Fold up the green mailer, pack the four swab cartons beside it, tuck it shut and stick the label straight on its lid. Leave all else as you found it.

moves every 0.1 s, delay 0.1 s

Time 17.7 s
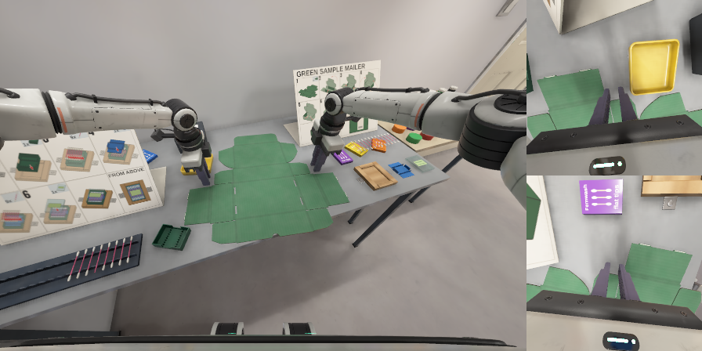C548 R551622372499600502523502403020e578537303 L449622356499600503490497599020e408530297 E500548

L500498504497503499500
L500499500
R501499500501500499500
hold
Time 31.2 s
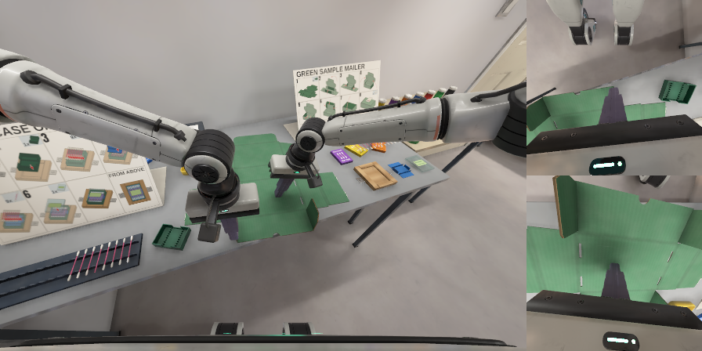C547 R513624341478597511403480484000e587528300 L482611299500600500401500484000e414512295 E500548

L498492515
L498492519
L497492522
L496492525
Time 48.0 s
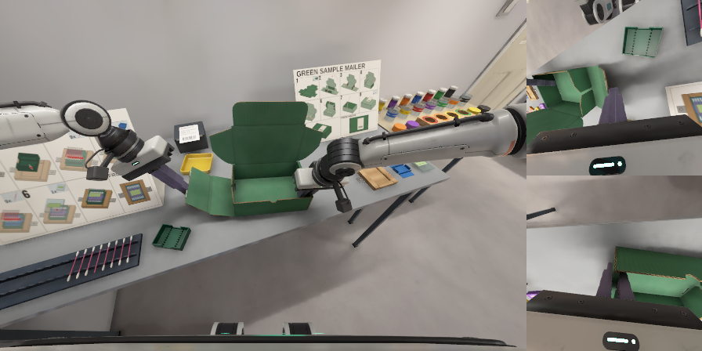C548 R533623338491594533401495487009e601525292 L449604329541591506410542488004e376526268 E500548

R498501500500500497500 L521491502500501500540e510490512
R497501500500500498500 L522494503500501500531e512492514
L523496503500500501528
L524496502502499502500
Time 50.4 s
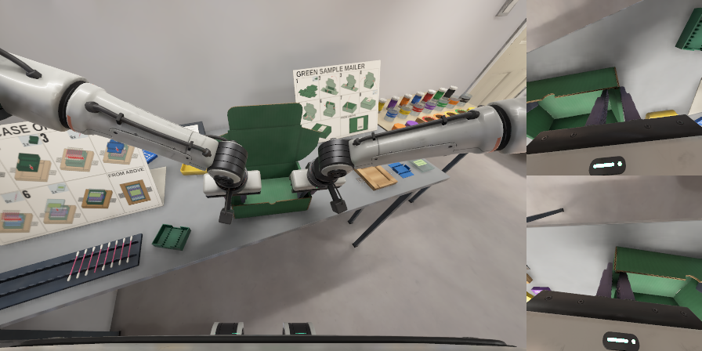C548 R533623338496594534401501487009e598524294 L479618331493594535401498487024e420515298 E500548

L492505499499500501490
L494505499499500501490
L495505500499500501490
L496507500499500501491
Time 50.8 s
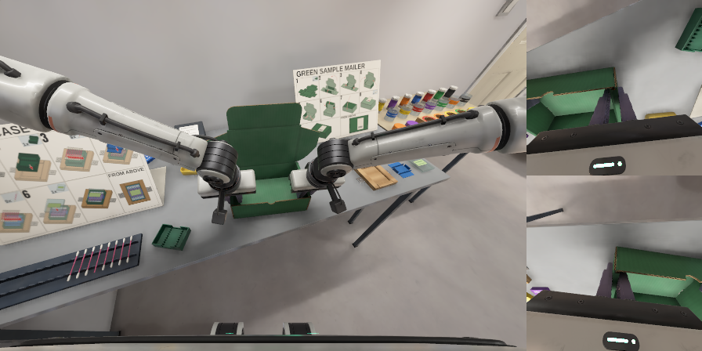C548 R533623338496594534401501487009e598524294 L478618331497594535401501487016e417515297 E500548

L497508501499501501492
L497511501499501502500
L499514502
L500515502
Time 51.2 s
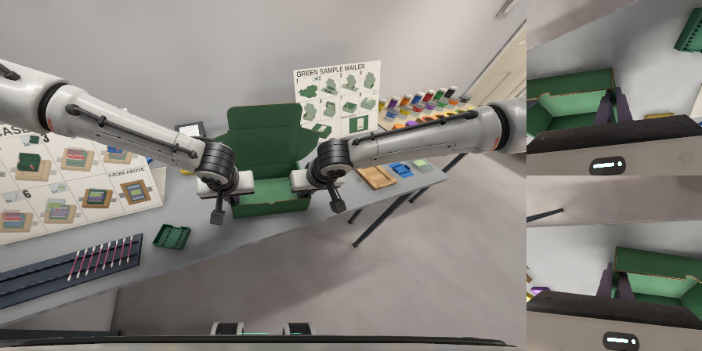C547 R533623338496594534401501487009e598524294 L477620331496594535401500487010e417516298 E500548

L500515503499500500497
L500513503499500500506
L500515503
L500515503
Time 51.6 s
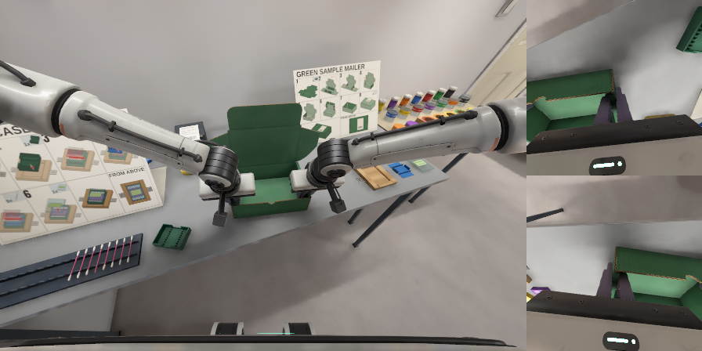C547 R533623339496594534401501487009e598524295 L477622331494593535401499487010e419518299 E500548

hold
hold
hold
hold
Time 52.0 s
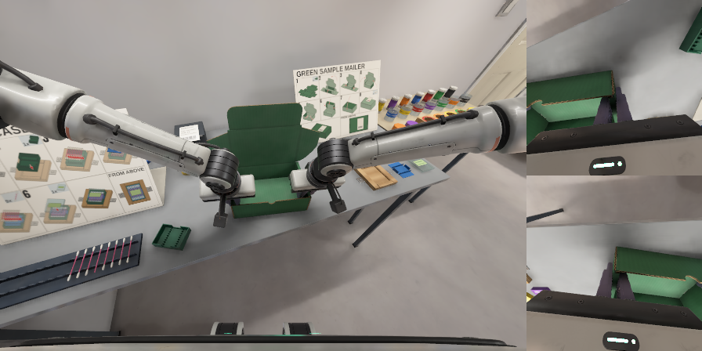C547 R533623338496594534401501487009e598524294 L477623332495594535401499487009e419519299 E500548

hold
R499500500500500500523 L501503500499501499523
R499499498 L501500498
hold
R499495499 L501496499
R500475501 L499480500e497485495
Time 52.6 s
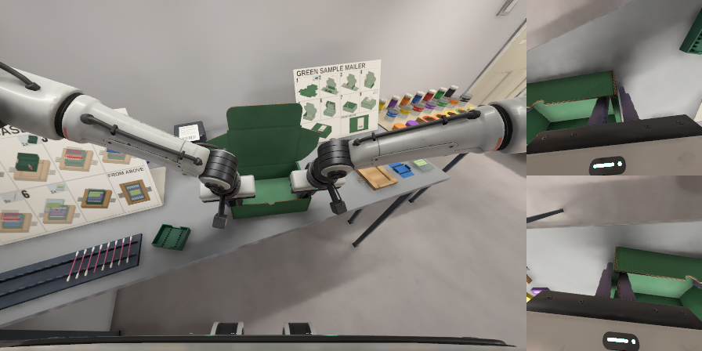C548 R533623337496594534401501487031e598524294 L477623330496594534401500488032e418518298 E500548

R501454501499500500500 L499462500
R507446499498499500500 L499454499
R517451499496499499500e517476480 L497455496498499500500
R534469498494498499500e524488477 L489462487495496500500
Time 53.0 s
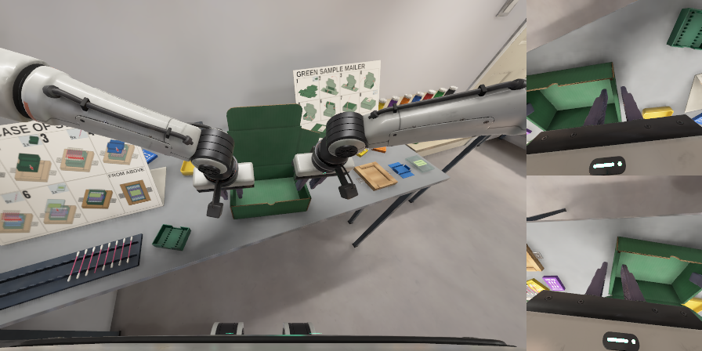C548 R535604337496595532401500486032e604514287 L477607330496594534401500487032e414508293 E500548

R549488497492497498540e531501475 L480472477492494499540
R556501496490497498500e530508476 L475485470490494498500
R557505496490497498500e526509477 L471496466490493497500
R557506496491496498500 L469500465490493498500
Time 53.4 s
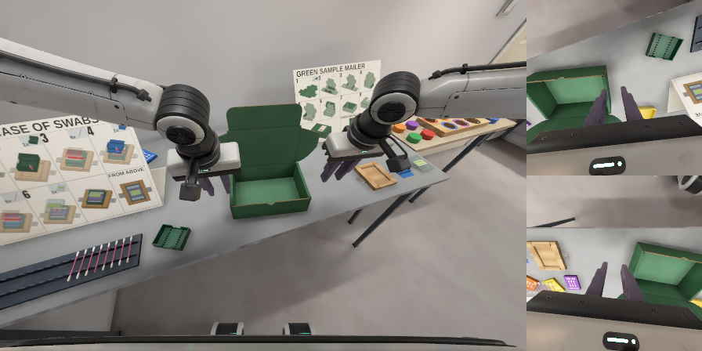C548 R556599336497598520402500482033e617515276 L468597319496597523402501479032e401505284 E500548

R557506496491496497500 L469501464489493498500
R558507496490497497500 L469501464489493498500e468506475
R555506497491497497500 L470502465490493498500
R545504497493497498500 L476501471492494499500
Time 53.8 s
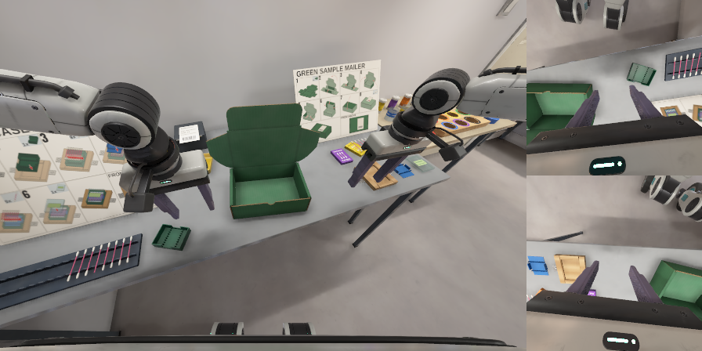C548 R581601334499600506403500477072e624520269 L455597304499600508405501469072e386508273 E500548

R532503497495498498500 L483501479494496500500
R517502499e501499498 L491501490496498500500
R506501500499500499500
L499501500
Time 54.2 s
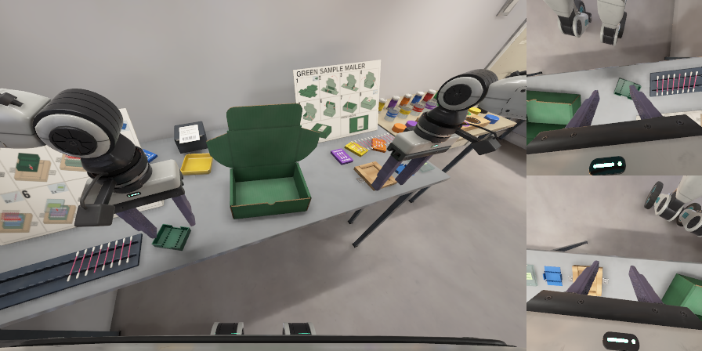C548 R592602333500600500403500474072e625521267 L449597296500600500407500464072e382510269 E500548

hold
L500500500
hold
L500500500
hold
L500500499
hold
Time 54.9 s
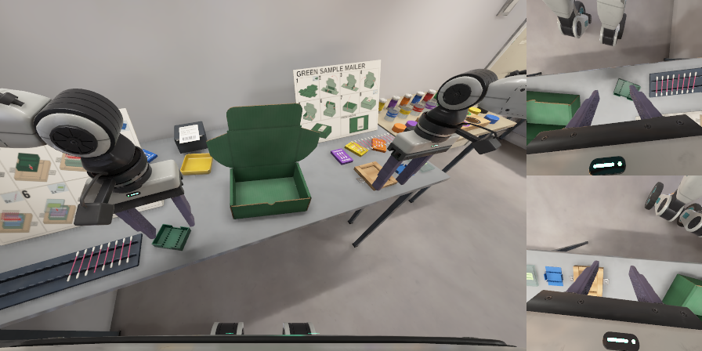C548 R593603333500600500403500474072e625521268 L449597296500600500407500464072e382510269 E500548

hold
hold
R500498500 L500498500
R500492500e500491500 L500491500e500490500
R500483500e500482501 L500483500e501481500
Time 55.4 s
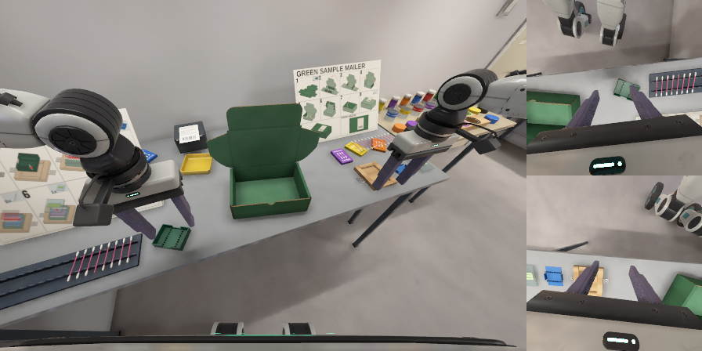C548 R593602333500600500403500474072e625520267 L449596296500600500407500464072e382509269 E500548

R500477500e500477500 L500477500e500477500
R500474500e500477500 L500474500e500477499
R500475500e500477500 L500475500e500477499
R500477500e500478500 L500478500e500478499
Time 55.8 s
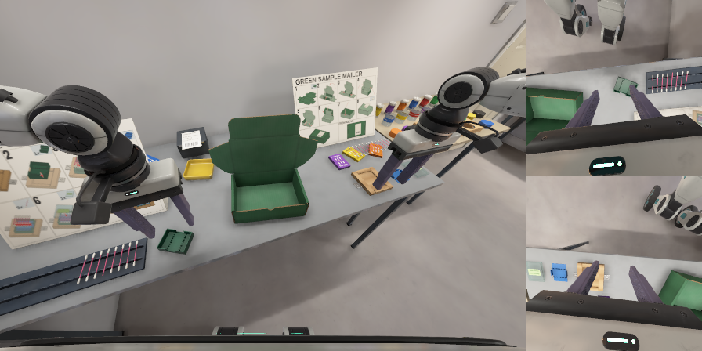C548 R592601333500600500403500474072e625519267 L449595296500600500407500464072e382508268 E500548

R500480500e500480500 L500481500e500480500
R500485500e500482501 L500485500e500482502
R500493500e500488501 L500492500e500488502
hold
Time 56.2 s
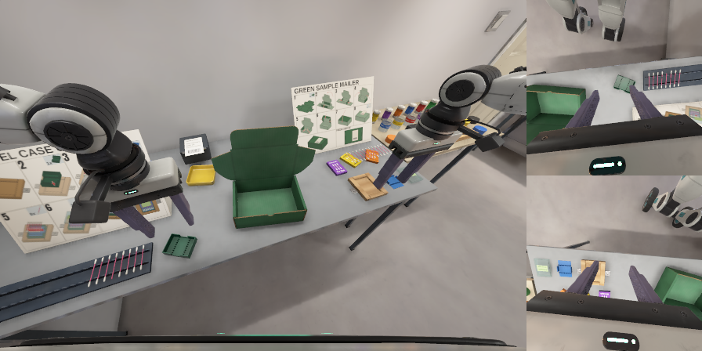C548 R593603334500600500403500474072e625521268 L449597296500600500407500464072e382510269 E500548

hold
hold
hold
hold
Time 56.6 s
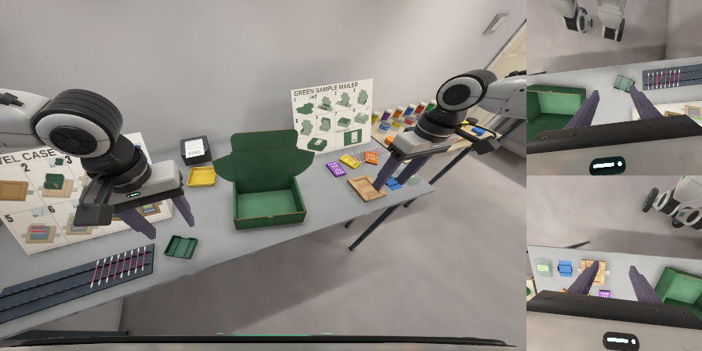C548 R592603333500600500403500474072e625521268 L449597296500600500407500464072e382510269 E500548

B506500501
B518500504
B532500507
B544500509
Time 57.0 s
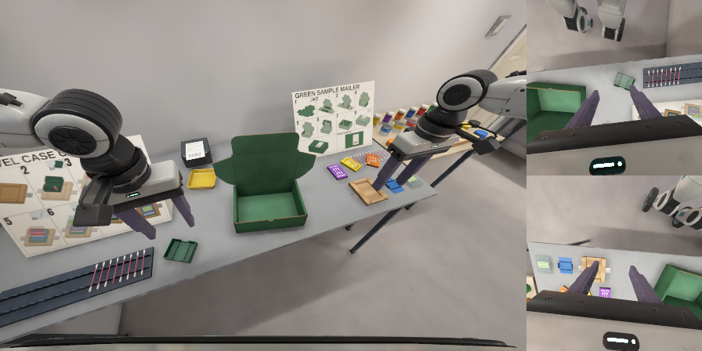C547 R593602334500600500403500474072e625521268 L449597296500600501407500464072e382510269 E500548

B553501511
B559501512
B559501512
B556500511
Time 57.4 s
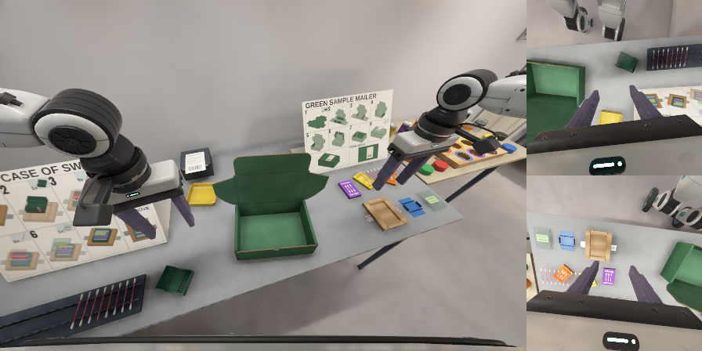C548 R593603333500600500403500474072e625521267 L449597296500600500407500464072e382510269 E500548

B548500510
R500499499 B538500508
B524500505
B510500502
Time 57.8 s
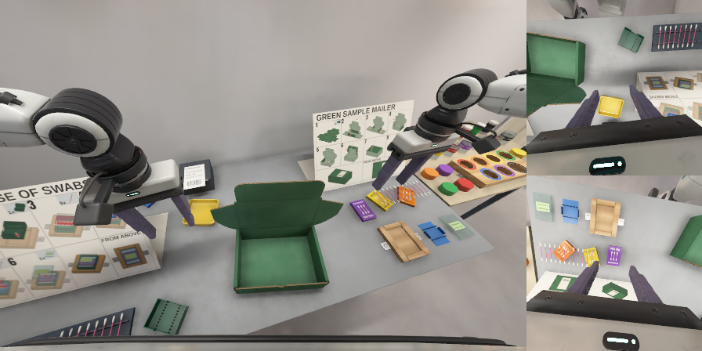C548 R592603333500600499403500474072e625521267 L449597296500600500407500464072e382510268 E500548

L500499498
hold
B493500499
B491500498
